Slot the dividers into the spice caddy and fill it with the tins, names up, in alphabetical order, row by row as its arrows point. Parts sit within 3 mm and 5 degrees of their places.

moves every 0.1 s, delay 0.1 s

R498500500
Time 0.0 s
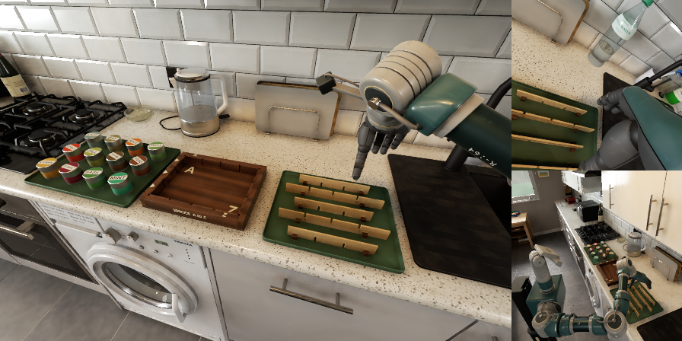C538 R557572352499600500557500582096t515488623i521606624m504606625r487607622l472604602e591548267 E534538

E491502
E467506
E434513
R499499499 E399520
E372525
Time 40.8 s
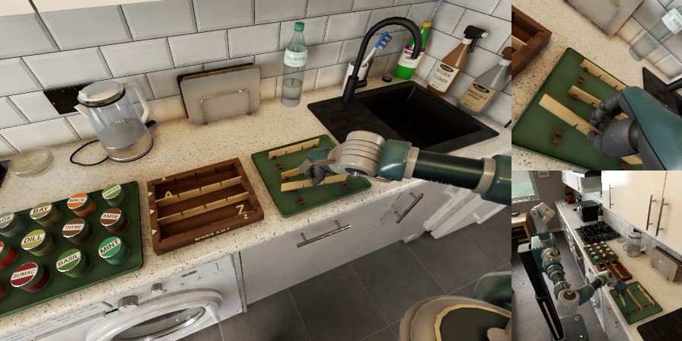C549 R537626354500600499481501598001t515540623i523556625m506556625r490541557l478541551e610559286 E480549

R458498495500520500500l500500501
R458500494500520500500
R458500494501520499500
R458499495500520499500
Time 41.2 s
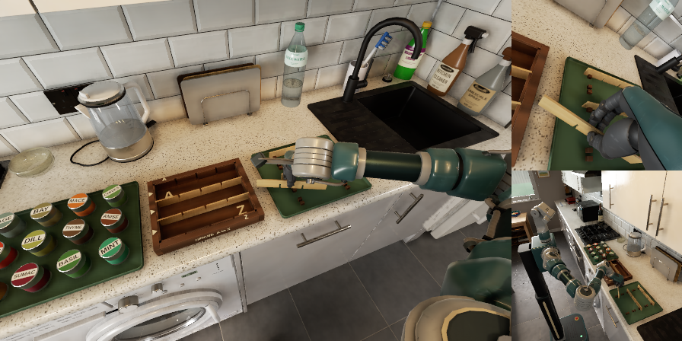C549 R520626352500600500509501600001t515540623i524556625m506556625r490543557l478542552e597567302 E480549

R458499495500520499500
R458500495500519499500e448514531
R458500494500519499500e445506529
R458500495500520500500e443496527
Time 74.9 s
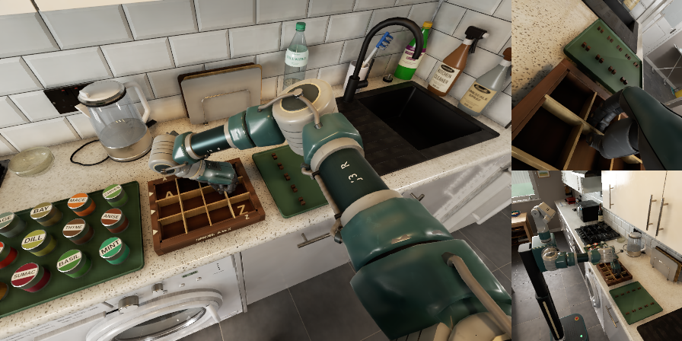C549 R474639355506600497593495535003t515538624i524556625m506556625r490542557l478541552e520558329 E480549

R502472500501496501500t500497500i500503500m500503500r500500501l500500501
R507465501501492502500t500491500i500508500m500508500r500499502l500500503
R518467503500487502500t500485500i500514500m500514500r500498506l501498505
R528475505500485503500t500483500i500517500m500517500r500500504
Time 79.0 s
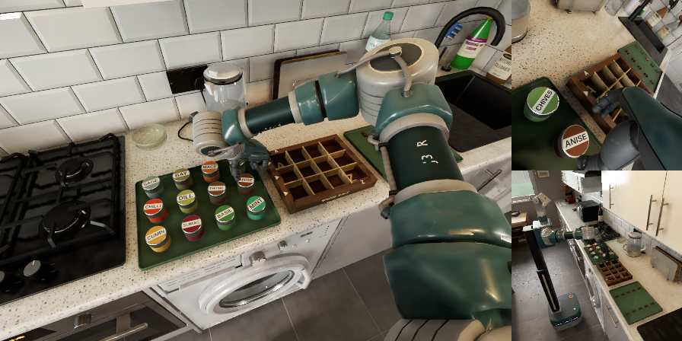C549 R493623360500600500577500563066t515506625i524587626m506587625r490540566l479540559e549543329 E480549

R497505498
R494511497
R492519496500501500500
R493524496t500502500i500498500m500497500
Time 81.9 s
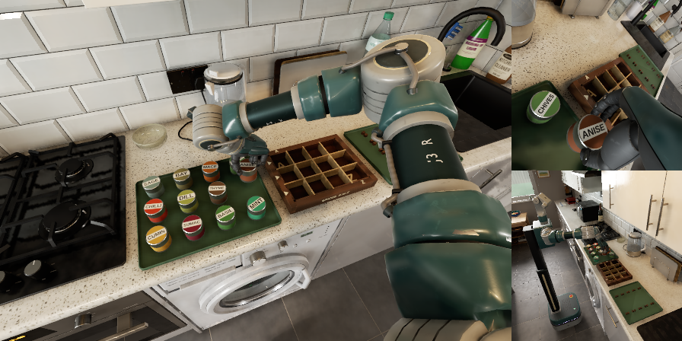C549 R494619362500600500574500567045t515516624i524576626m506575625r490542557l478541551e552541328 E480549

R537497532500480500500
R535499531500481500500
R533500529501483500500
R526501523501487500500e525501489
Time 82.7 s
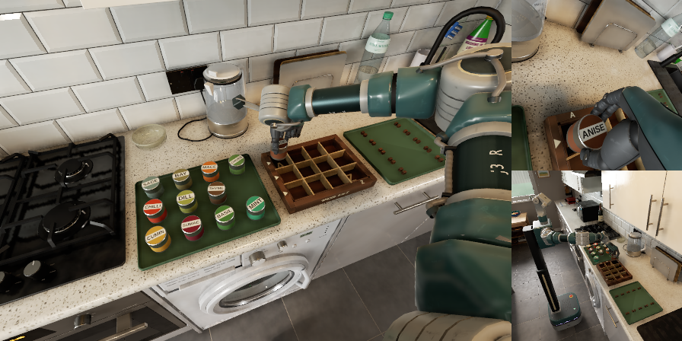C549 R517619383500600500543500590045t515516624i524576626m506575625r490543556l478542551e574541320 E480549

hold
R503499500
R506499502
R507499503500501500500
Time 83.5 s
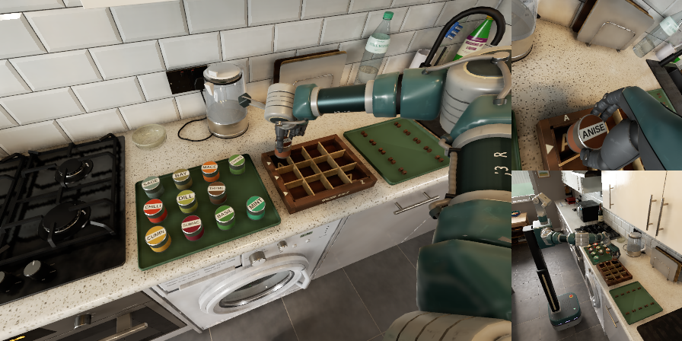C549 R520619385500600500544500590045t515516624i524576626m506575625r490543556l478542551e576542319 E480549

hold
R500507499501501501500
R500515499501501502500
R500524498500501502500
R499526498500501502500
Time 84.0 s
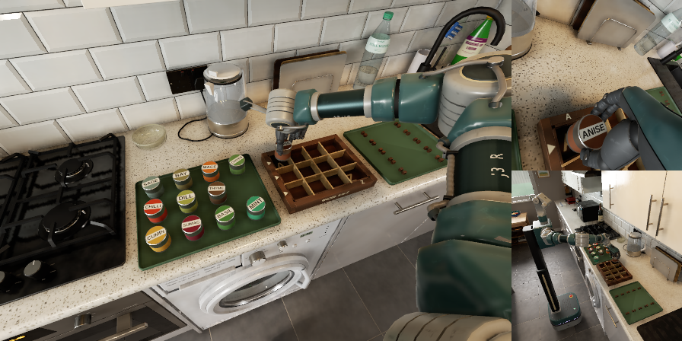C549 R520623385498600501545500589045t515516624i524576626m506575625r490543556l478542551e576543319 E480549

R499526498
R499522498
R500515498
R500508498t501513499i499492499m500494499
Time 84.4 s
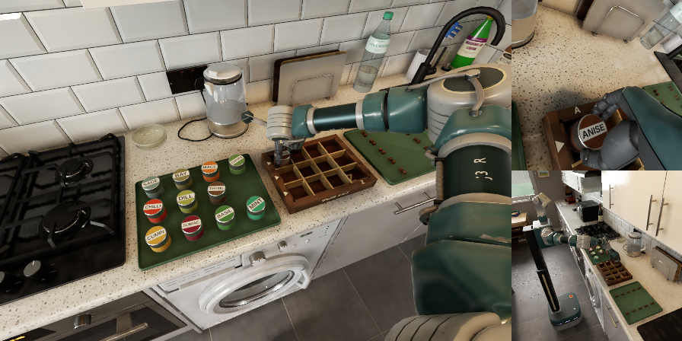C549 R520633385497600500546501589045t515516624i524576626m506575625r490543556l478542551e574548320 E480549

Rt500504500i500497500m500498500
Rt500500499i500501500m500501500
Rt500499500i500502500m500502500
Rt500499500i500502500m500502500
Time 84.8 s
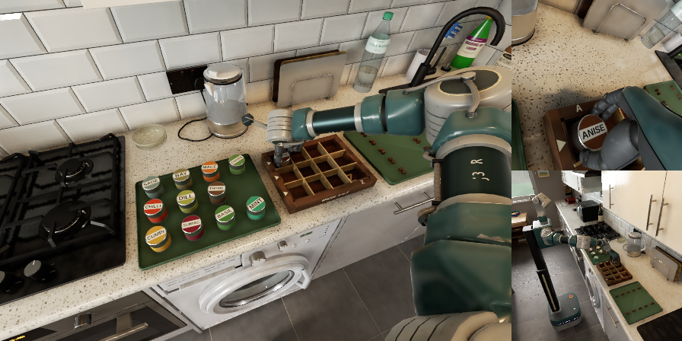C549 R520634385497600501546501589048t515513624i524577626m506576625r490543556l478542551e574549321 E480549

Rt500498500i500503500m500503500
Rt500495500i500506500m500506500r500499501l500499501
Ri500507500m500507500r500499502
R499498499t500498500r500498506l500498505
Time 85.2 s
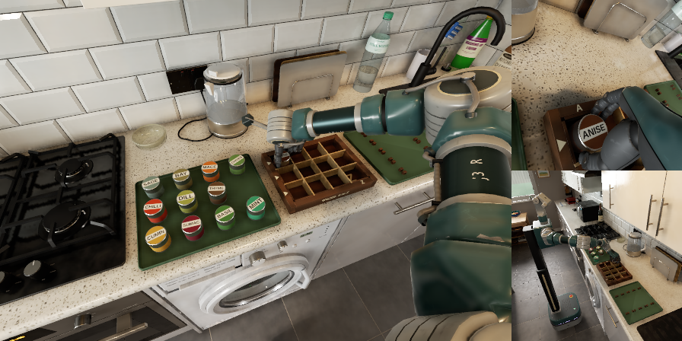C549 R520634385497600500546501589059t515509624i524583626m506582625r490542557l478541552e574549321 E480549

Rr500499504l500499504
R499495499m500501500r500499507l501498504
R500489499r500499505l501499503
R498482496r500499503
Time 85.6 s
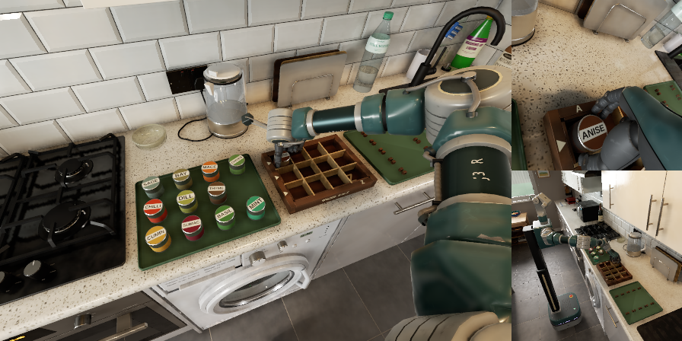C549 R520633385497600500546501589061t515509624i524585626m506584625r490541564l479539557e574549321 E480549

R495479492r500500501l500500502e502489498
R487481483500498500500t500497500i500502500m500503500r500500501
R478486473500497499500
R470492463500495499500l500501501
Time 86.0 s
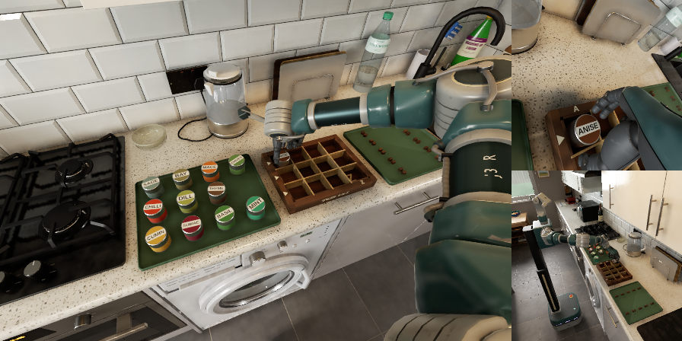C549 R517626381497600501544501590064t515507624i524586626m506586625r490540566l478538559e575545320 E480549

R466495458500494499500
R466498456500494499500
R465499455499494499500e481496508
R465500455499494499500e478496509
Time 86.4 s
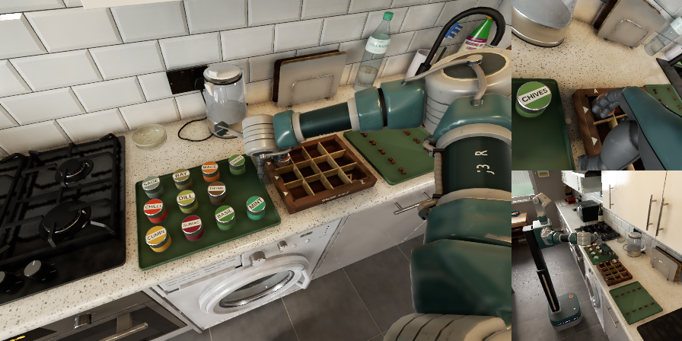C549 R502624362498600501536500593066t515506624i524587626m506587625r490540566l478539560e569543323 E480549

R465499455499494499500e476498509
R465500455499494499500e472500510
R465500455500494499500e467500510
R467500458500494499500
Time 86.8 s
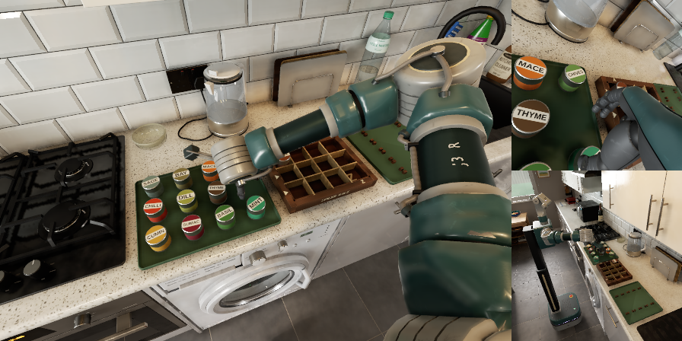C549 R490624347499600500529500596066t515506624i524587626m506587625r490540566l478539560e561542326 E480549

R470502461500495499500
R476502469499496500500
R484503478
R491502488
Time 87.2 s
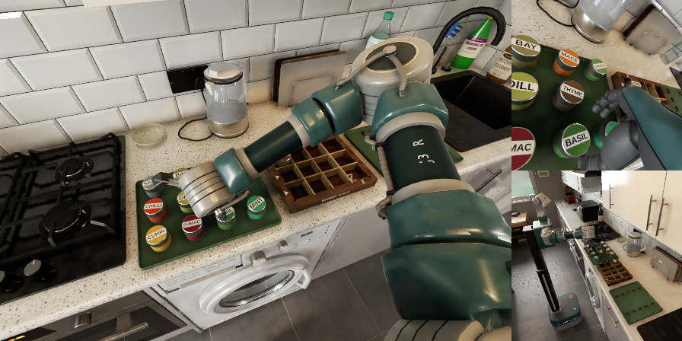C549 R479625332500600500523500597066t515506624i524587626m506587625r490540566l478539560e546543329 E480549

R496501494500500500500
hold
hold
R499508499
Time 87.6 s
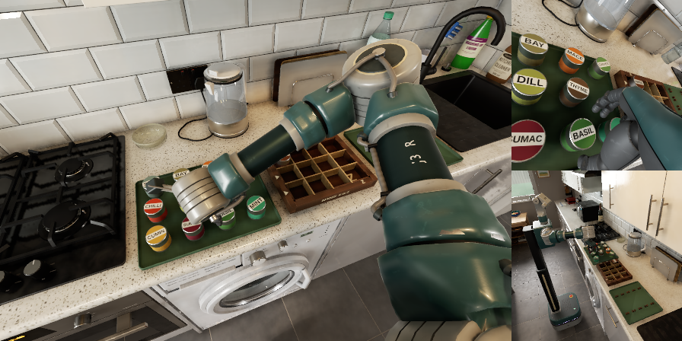C549 R478625331500600500523500597066t515506624i524587626m506587625r490540566l478539560e544544329 E480549

R499517500500499500500t500504500i500499500m500497500
R499522500t500506500i500496500m500495500
R499519499m500495500
R499512498t500505500i500496500m500495500
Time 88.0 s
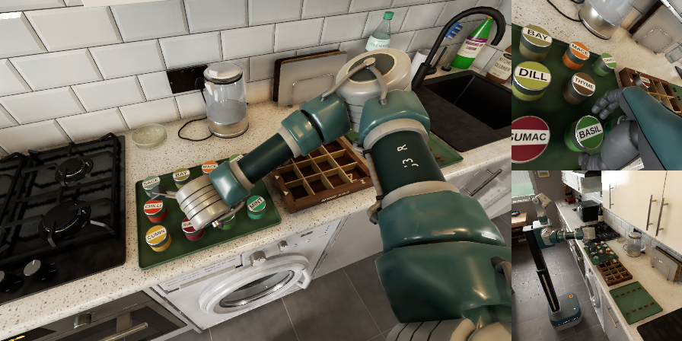C549 R477633331500600500522500598058t515511624i524584626m506583625r490540566l478539560e543548330 E480549

Rt500504500i500496500m500495500
Rt500504500i500495500m500495500
Rt500504500i500495500m500495500
Rt500504500i500494500m500495500
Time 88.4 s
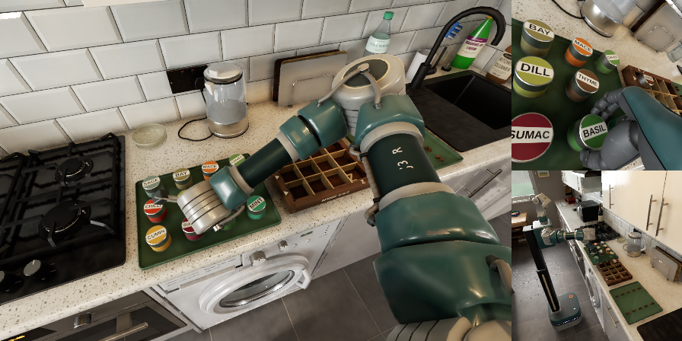C549 R477634331500600500522500598049t515515624i524579626m506578625r490540566l478539560e542549330 E480549

Rt500499500i500498500m500501500
Rt501506499i499497499m500498499r500500499l501500499
Rt501514498i499495499m500495498r500500497l501500497
Rt501519497i499492499m500492498
Rt501517498r500500497l501500497
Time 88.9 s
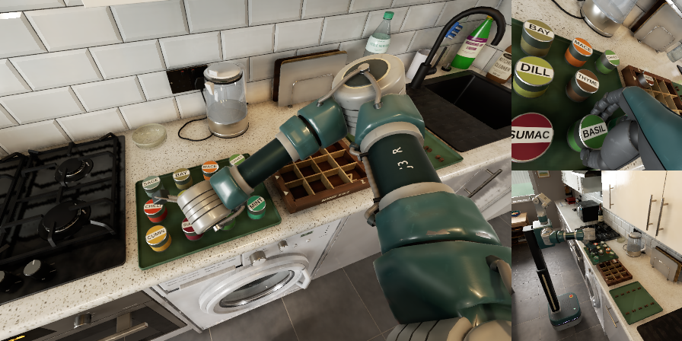C549 R477634331500600500522500598046t515516624i524577625m506577625r490540564l479539558e542549330 E480549

Rt501517497i499490498m500491498r500500497
Rr500500497l500500498
R500498499r500500497l500500498
R500492499
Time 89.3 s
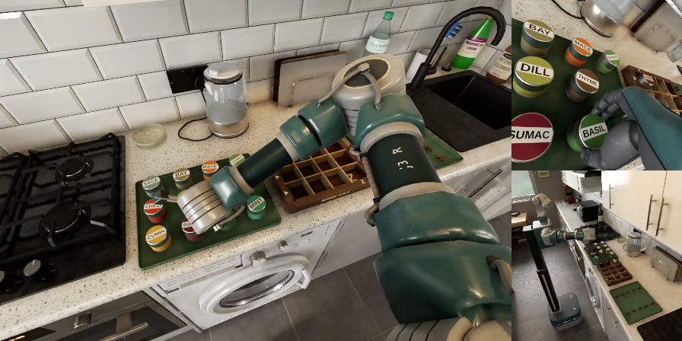C549 R477634331500600500522500598045t515517624i524577625m506576625r490540561l479539555e542549330 E480549

R499483499i499491499r500501497l500501498
R499472499
R501465501
R509467509500501500500r499501498l500501498
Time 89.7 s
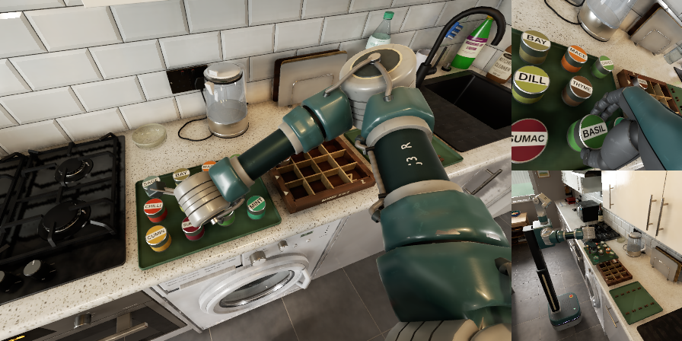C549 R478626331500600500522500598045t515517624i524577625m506576625r491541558l479540553e544546330 E480549

R518475518500502500500
R529485529500503500500
R537492537500504500500r500502499l500501500e543493488
R541497542500505500500
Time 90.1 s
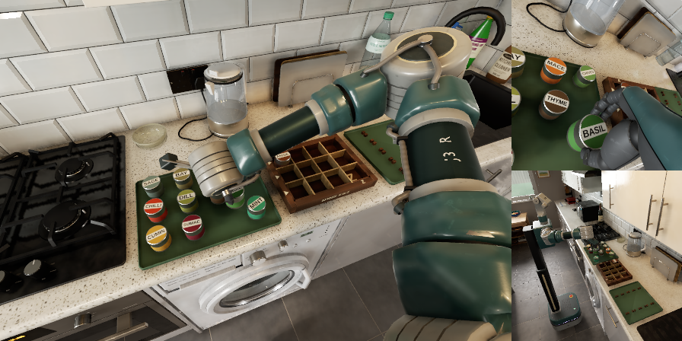C549 R486617341500600500525500597045t515517624i524577625m506576625r490542556l478541551e555539327 E480549

R541498542501505500500
R541499542501505500500
R540499542501505500500
R541500542500506499500
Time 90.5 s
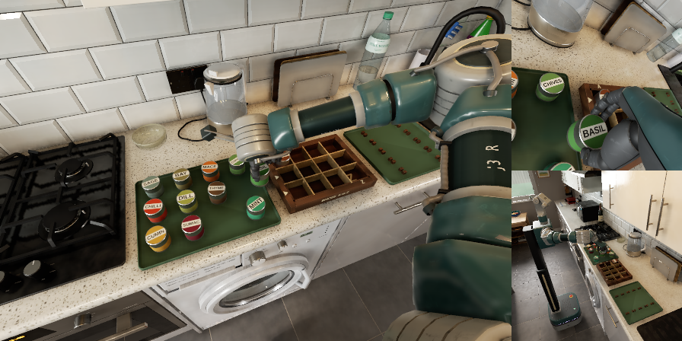C549 R503617358500600500532500595045t515517624i524577625m506576625r490543556l478542551e571539321 E480549

R541500542501506499500
R541499542501505500500e519502489
R541499541501505500500
R539499539501505500500
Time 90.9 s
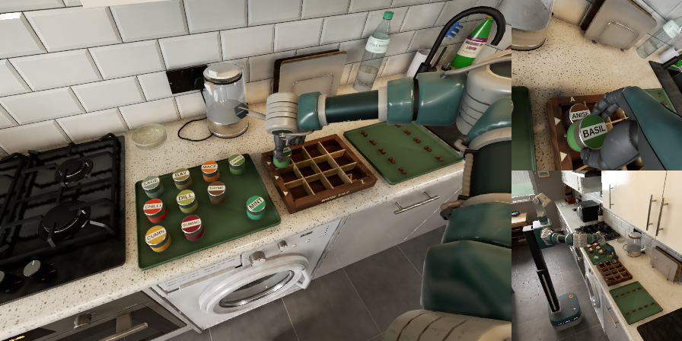C549 R520617375500600500539500592045t515517624i524577625m506576625r490543556l478542551e580541316 E480549

R535501535501504500500
R525502526
R516503516
R507502506
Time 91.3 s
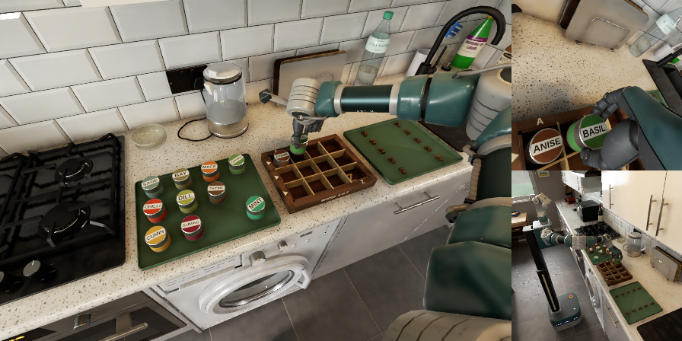C549 R534618389500600500543500590045t515517624i524577625m506576625r490543556l478542551e584543314 E480549

R502500501
hold
hold
R499506499500499500500
R500514500499498500500
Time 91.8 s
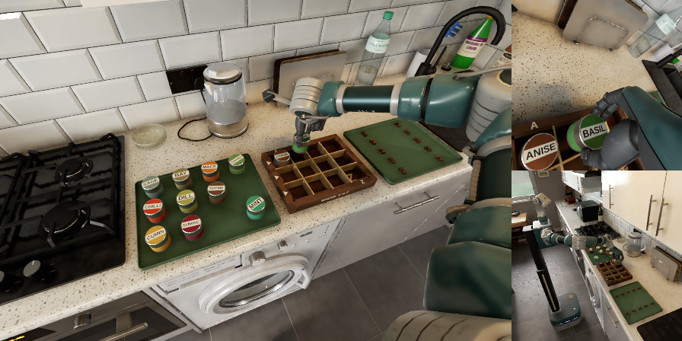C549 R534618390500600500543500590045t515517624i524577625m506576625r490543556l478542551e584543314 E480549

R501522500
R500526499499499500500
R500525498
R499522498500499500500
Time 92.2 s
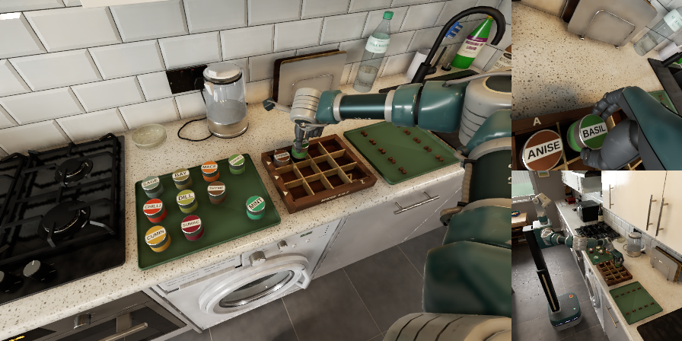C549 R535626390500600498541501591045t515517624i524577625m506576625r490543556l478542551e582546315 E480549

R499514498
R499507499t500513498i499493499m500494499
Rt500504500i500498500m500498500
Rt500499500i500501500m500501500
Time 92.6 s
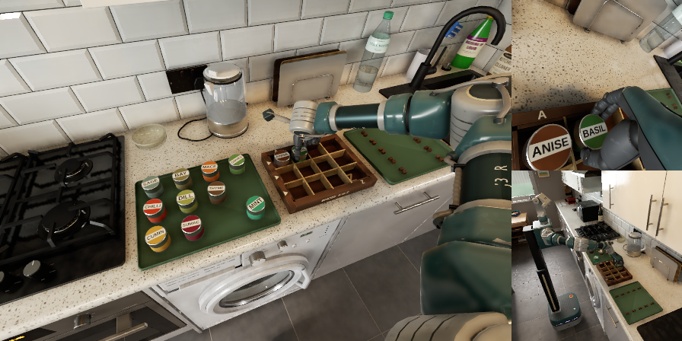C549 R535633390500600498540502592045t515517624i524577625m506576625r490543556l478542551e581549316 E480549

Rt500499500i500501500m500501500
Rt500499500i500502500m500502500
Rt500498500i500502500m500502500
Rt500495500i500505500m500505500r500499501l500499501
Rt500494500i500505500m500506500r500499502l500500503
Rt500496500r500498506l500499504
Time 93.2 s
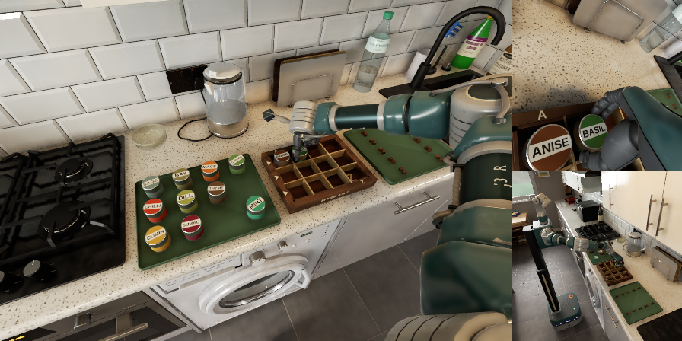C549 R535633390500600498540502592056t515511624i524582625m506581625r490543556l478542552e581549317 E480549

Rr500499504l501498506
R499495498r500499506
R499488498r500499505l500500502
R496482498r500499503l500500502
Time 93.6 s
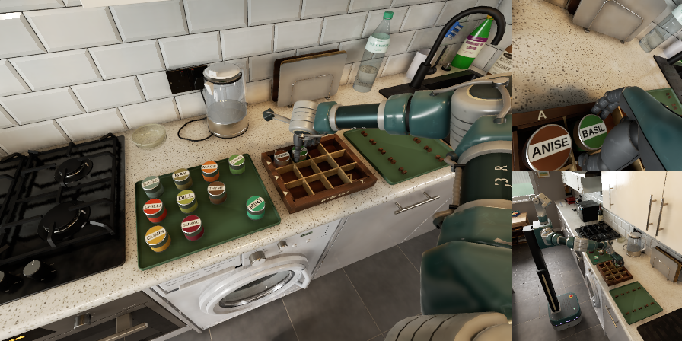C549 R535632390500600498540502592061t514509624i524584625m506585625r490541563l478540558e581549316 E480549

R491480497r500500502
R479482493t501498500i500503500m500503500
R464487489500501500500l501499501
R452492486
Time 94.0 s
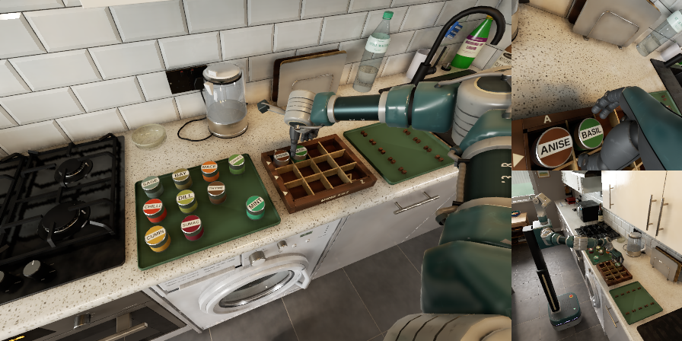C549 R529625389500600498540502592064t515508624i524586625m506586625r490540566l478540559e581546316 E480549

R445496485500502500500t500499500
R444499484
R444500484500502499500
R444499484e456498515
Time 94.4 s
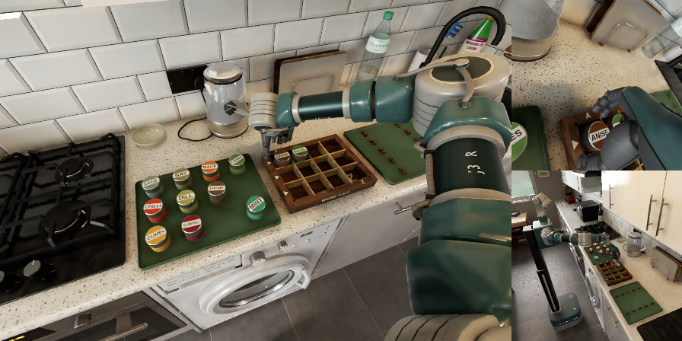C549 R508624383500600499542501591066t515506624i524587625m506587625r490540566l479539560e569545323 E480549

R444499484501501500500
R444499484501501500500
R444499484501502500500
R443499484
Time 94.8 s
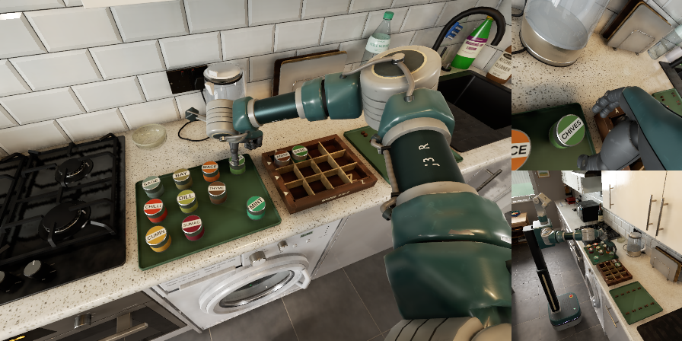C549 R485624377500600499544501590066t515506624i524587625m506587625r490540566l479539560e551546328 E480549

R443499484500502500500
R444499484
R444499484501502500500
R446500485
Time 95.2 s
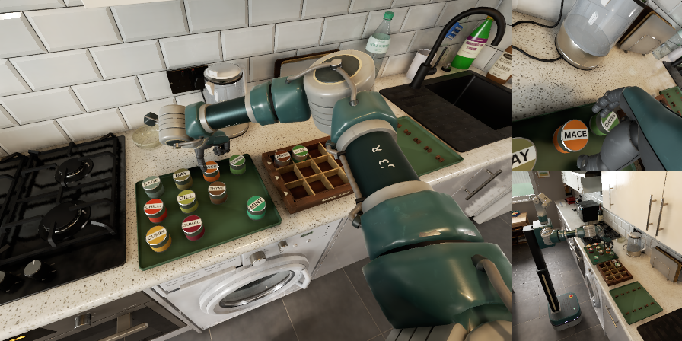C549 R463624371500600499546501589066t515506624i524587625m506587625r490540566l479539560e531548330 E480549

R450501486501501500500
R460501489
R473503491
R485502495
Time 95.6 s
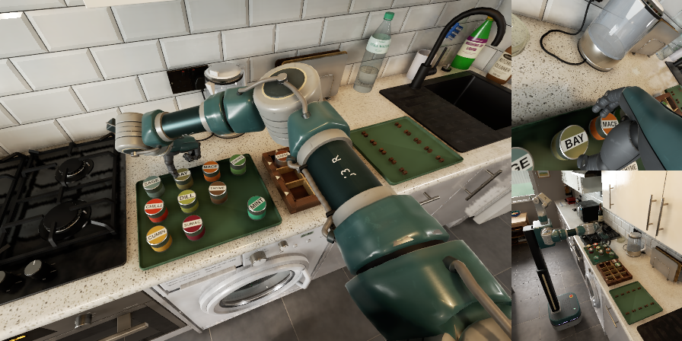C549 R444625366501600500548500588066t515506624i524587625m506587625r490540566l479539560e510552326 E480549

hold
hold
hold
hold
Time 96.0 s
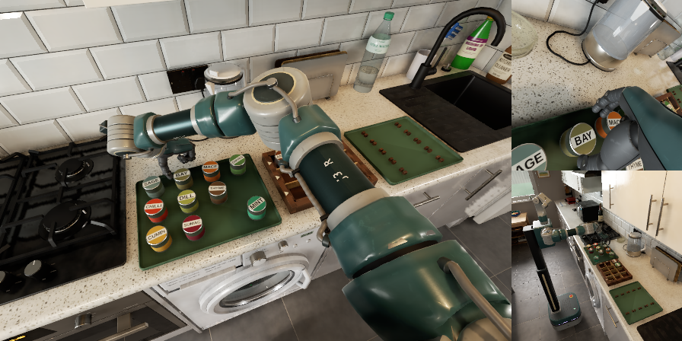C549 R442625366500600500548500588066t515506624i524587625m506587625r490540566l479539560e508552326 E480549

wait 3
R499508496500498500500
R498516493500497500500t500503500i500497500m500497500
R499521493t500505500i500495500m500495500
R499519496501499500500t500505500m500495500
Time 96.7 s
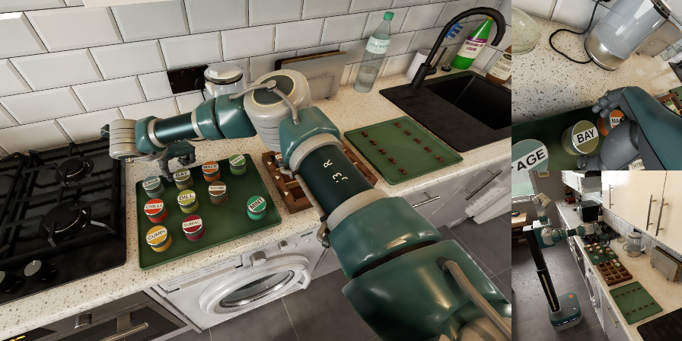C549 R442628365500600500546500589065t515507624i524586625m506587625r490540566l479539560e508553326 E480549

R499512498t500505500i500495500m500495500
Rt500504500i500495500m500495500
Rt500504500i500495500m500495500
Rt500504500i500495500m500495500
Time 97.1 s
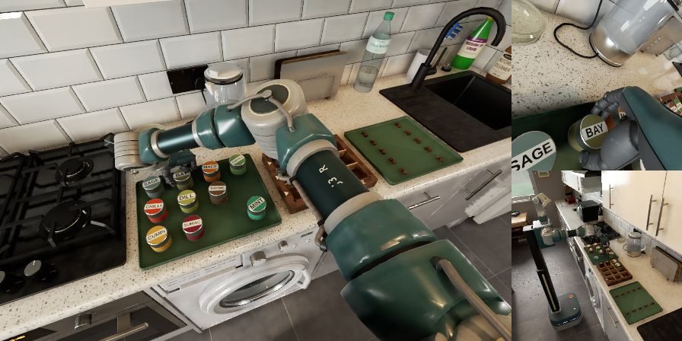C549 R442634364500600500545500589051t515514624i524579625m506579625r490540566l479539560e508556325 E480549

Rt500504500i500495500m500495500
Rt500502500i499499500m500499500
Rt500510499i499497499m500497499r500500498l500500498
Rt501517498i499494499m500494498r500500497
Rt501518497i499492499m500492498r500500497l501500497
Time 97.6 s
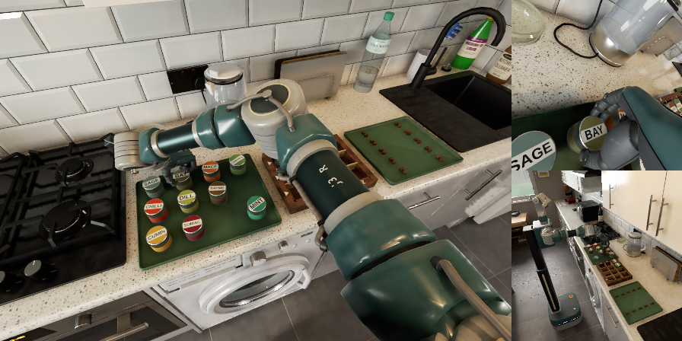C549 R442634364500600500545500589047t515515625i524577625m506577625r490540566l479539559e508556325 E480549

Rt501518497i499490499m500490498r500500497
Rr500500497l501501497
Rr500500497
R500498499r500500497l500500498
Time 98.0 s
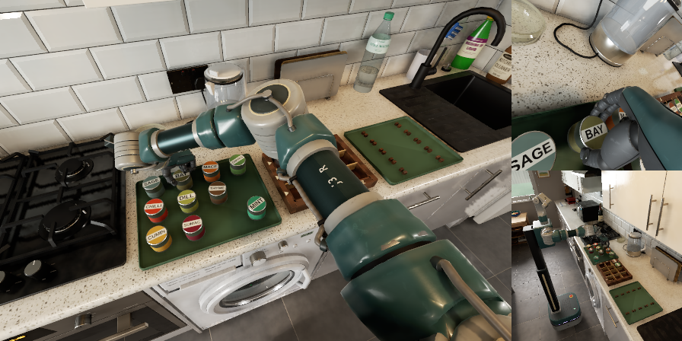C549 R442634364500600500545500589045t515516624i524576626m506577625r490540562l479539556e508556325 E480549

R500492499r500500497l500500498
R500483499
R500472498r500501498l500501498
R501466499
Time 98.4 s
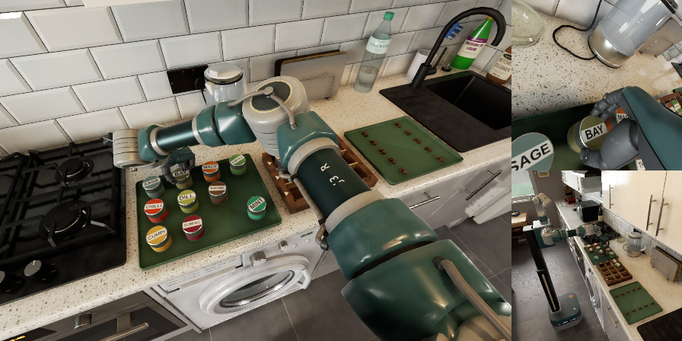C549 R442631364500600500545500589045t515516625i524576626m506576625r491540558l479540553e508555326 E480549

R510468502
R522476505r499501499l500501499
R537485509499500500500
R549491512
